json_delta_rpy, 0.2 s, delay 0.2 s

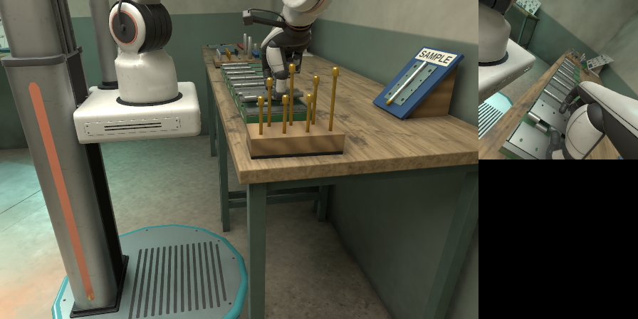R 382 -60 884, -3 8 -100, 2 100 8, 29, tips 23 33 157, 23 101 157, 10 64 89, -15 61 79, -31 59 72. Base. Camera 165 -906 1118, 13 89 -43, 99 -16 -2

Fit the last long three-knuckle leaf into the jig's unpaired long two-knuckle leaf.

{"arm": {"position": {"x": 0.1, "y": -0.2, "z": -6.0}, "rotation": {"roll": -0.2, "pitch": 0.3, "yaw": 0.2}, "grip": 0.10}}
